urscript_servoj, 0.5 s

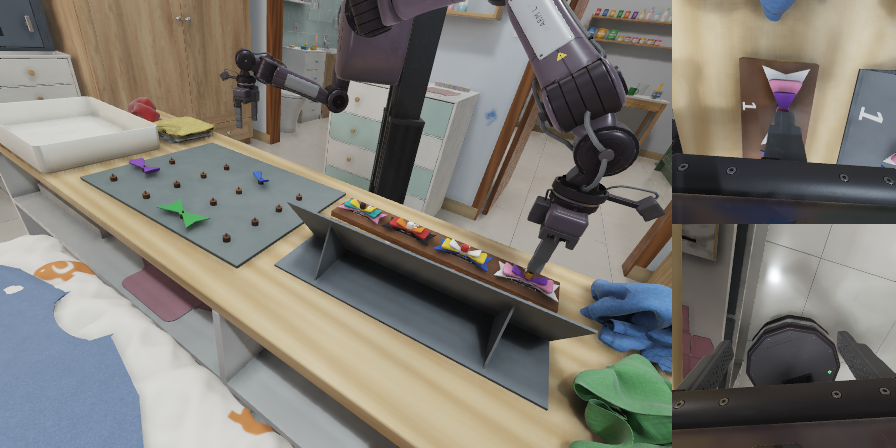R joints 5 0 -19 107 4 -112 30, 441 -109 806, 0 0 -100, -26 -96 0, 110. L joints 63 134 -135 62 -33 42 -2, -214 712 847, -1 0 -100, 59 81 0, 0. Torso joints 698. Base. Camera 184 1129 1157, -9 -84 -53, -99 3 12
servoj([0.0890, -0.0015, -0.3249, 1.8610, 0.0765, -1.9475, 0.5188]) # right
rq_move(0) # right
servoj([1.1040, 2.3329, -2.3524, 1.0824, -0.5825, 0.7389, -0.0354]) # left
rq_move(255) # left
set_torso([0.698])
set_base([0.000, 0.000, 0.0000])

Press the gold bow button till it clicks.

servoj([0.0876, -0.0018, -0.3234, 1.8608, 0.0764, -1.9460, 0.5174]) # right
servoj([1.0988, 2.3346, -2.3494, 1.0834, -0.5836, 0.7420, -0.0360]) # left
rq_move(197) # left
set_base([0.000, 0.000, -0.0002])
